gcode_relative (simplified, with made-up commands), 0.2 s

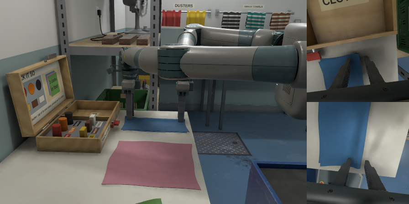R 486 -111 20, 0 0 -100, 9 -100 0, 39. L 704 -93 20, 0 0 -100, 9 -100 0, 40. Base. Camera 444 941 426, 15 -94 -31, -99 -16 1

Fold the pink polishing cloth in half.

T1 G91 G1 X0.4 Y-3.4 Z4.0 A0.1 B0.1 C0.0 S45.5
T2 G91 G1 X0.7 Y-3.4 Z3.8 A0.0 B0.0 C0.0 S45.8
